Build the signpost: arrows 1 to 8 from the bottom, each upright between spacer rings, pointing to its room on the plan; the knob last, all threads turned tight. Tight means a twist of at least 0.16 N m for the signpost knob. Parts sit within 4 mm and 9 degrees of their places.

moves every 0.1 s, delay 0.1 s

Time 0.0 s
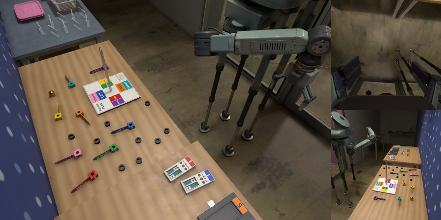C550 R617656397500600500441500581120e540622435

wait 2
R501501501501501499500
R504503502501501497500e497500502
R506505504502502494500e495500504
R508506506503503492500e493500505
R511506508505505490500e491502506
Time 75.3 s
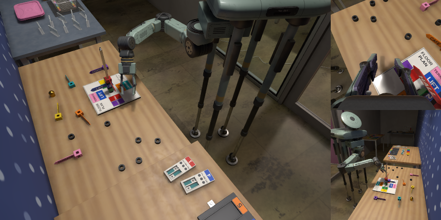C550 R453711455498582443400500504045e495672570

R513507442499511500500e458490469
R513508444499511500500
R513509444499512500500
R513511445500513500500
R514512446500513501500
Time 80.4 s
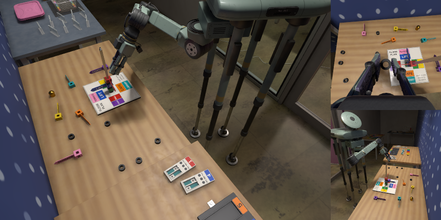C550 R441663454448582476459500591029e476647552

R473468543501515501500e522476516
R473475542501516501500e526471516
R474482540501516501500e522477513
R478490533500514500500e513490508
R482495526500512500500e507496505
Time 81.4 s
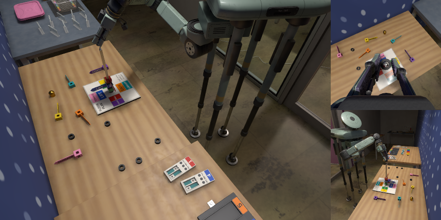C550 R422648484442582499498500600029e489636561

hold
R500501500
hold
hold
hold
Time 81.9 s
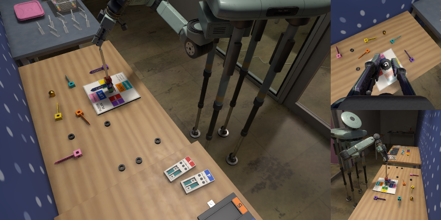C550 R422648485442582499498500600029e489636561

R500504500
R501508499
R501512500
R501513500
R500513500
R500512500
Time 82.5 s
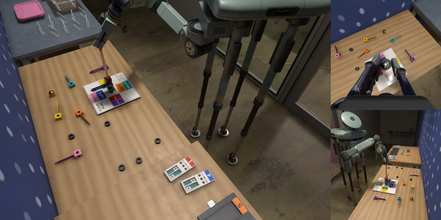C550 R422652484442582499498500600029e489638562

R500512500
R500514500
R500520500
R500527500e502511504
R500537500e503516506
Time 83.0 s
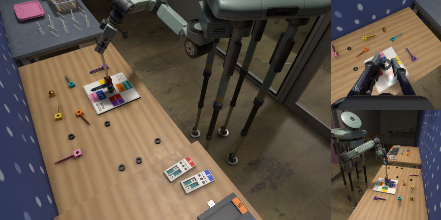C550 R422661484442582499498500600029e489644564

R500545500e503522507
R500552500e502528506
R500553500e503527506
R501551500
R501545500
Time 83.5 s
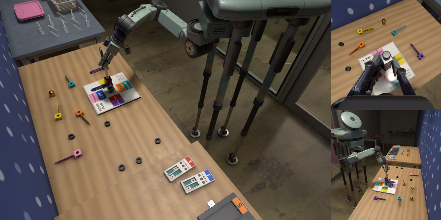C550 R422685484442582499498500600029e490656567

R501537500
R500527500500500499500e501511501
R500517500
R500509500500500500516
R500503500500500500500
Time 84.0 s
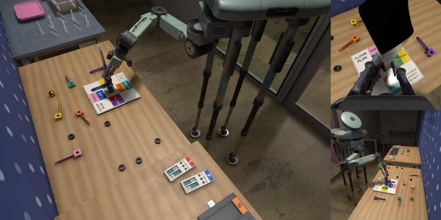C550 R422700484443582499498500600029e491663568

hold
hold
R500500500
hold
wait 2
R505498500
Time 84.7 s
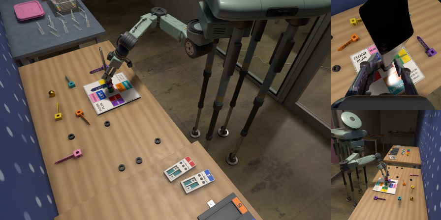C550 R422701484443582499498500600045e491663568

R510495501
R517489501
R522486501500500500503
R522488498500501500500
R517491495500502500500
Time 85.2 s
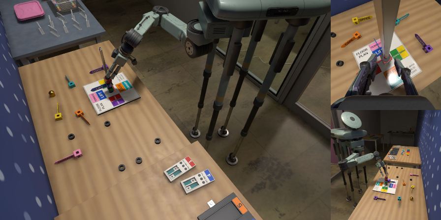C550 R431696484442582499498500600048e494661570

R509495486500505500500e484489489
R503498477500508500500e470486476
R498501466501511500500e456485462
R494503459501514499500e451475449
R488506452500517499500e451466438
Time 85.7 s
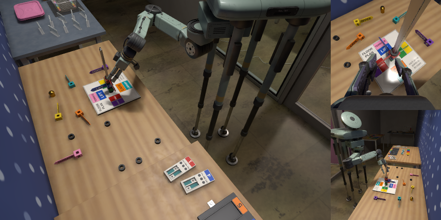C550 R432695474443582507511500599048e483657561

R483507450500518500500e458461431
R477510450500519500500e463476429
R471513452500519500500e470483429
R466517458499519500500e478492435
R461518464499518501500e483501442
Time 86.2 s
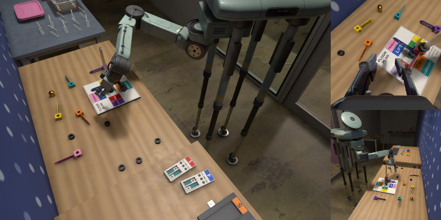C550 R421700449449582525543499590048e461643527

R456521471499516501500e486514450
R453524480499514500500e489521457
R451527490499512500500e492523465
R452528497500510501500e495522472
R459528505500507501500e497520482
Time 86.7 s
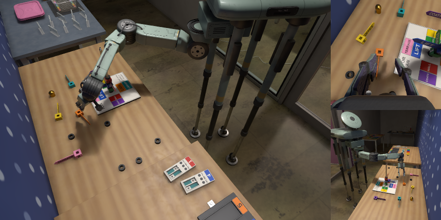C550 R398711438457582538566499575048e454648501

R469525508499504500500
R479520509499502500500
R488515507
R494510504500500501500
hold
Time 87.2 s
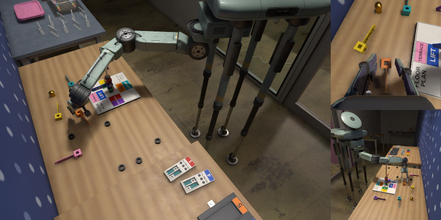C550 R386722441460582541570500571048e453657495

R499502501
hold
hold
hold
R501505501
R501510502
